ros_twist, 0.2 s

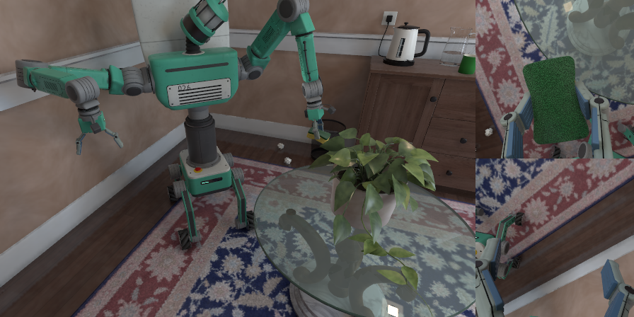R 396 -446 764, 0 0 -100, 0 -100 0, 116. L 371 475 649, 21 18 -96, 65 -76 0, 50. Base. Camera 1393 -282 1258, -81 28 -52, 33 94 -1

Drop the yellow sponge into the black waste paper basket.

right_twist: {linear: {x: 0.013, y: 0.005, z: 0.000}, angular: {x: -0.01, y: 0.02, z: 0.00}}
right_gripper: {position: 0.116}
left_twist: {linear: {x: 0.011, y: 0.004, z: -0.006}, angular: {x: -0.01, y: 0.02, z: 0.00}}
left_gripper: {position: 0.048}
cmd_vel: {linear: {x: -0.070, y: 0.233}, angular: {z: 0.52}}
